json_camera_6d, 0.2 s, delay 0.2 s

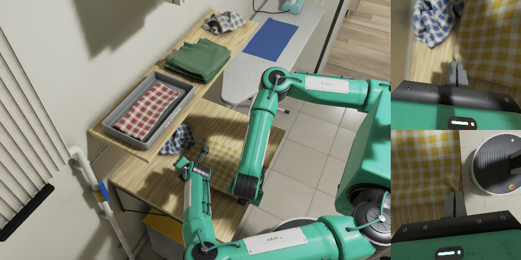R 184 249 1158, 14 35 93, 90 34 -26, 2. L -49 151 1242, -27 2 96, 71 68 18, 2. Base. Camera 1110, -1 -64 -77
{"right": {"position": [0.184, 0.249, 1.158], "rotation": [0.406, -0.873, 0.271, 0.904, 0.338, -0.263], "gripper": 0.002}, "left": {"position": [-0.049, 0.151, 1.242], "rotation": [0.648, -0.736, 0.196, 0.714, 0.676, 0.180], "gripper": 0.002}, "base": [0.000, 0.000, 0.000]}

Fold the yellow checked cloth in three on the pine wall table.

{"right": {"position": [0.169, 0.287, 1.161], "rotation": [0.407, -0.872, 0.273, 0.903, 0.339, -0.264], "gripper": 0.000}, "left": {"position": [-0.065, 0.184, 1.241], "rotation": [0.641, -0.747, 0.175, 0.737, 0.663, 0.128], "gripper": 0.000}, "base": [0.000, 0.000, 0.000]}
